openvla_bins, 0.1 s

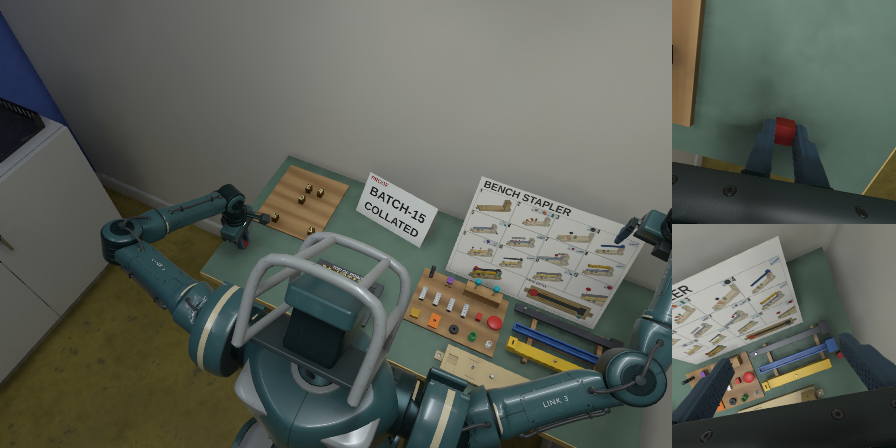R 650 59 975, 16 37 92, 82 47 -33, 110. L -279 55 1415, 1 59 81, -36 76 -55, 19. Base. Camera 1203, 1 -59 -81

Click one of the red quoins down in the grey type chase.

128 128 128 128 128 128 255 128 125 124 128 128 128 0 128 128 128
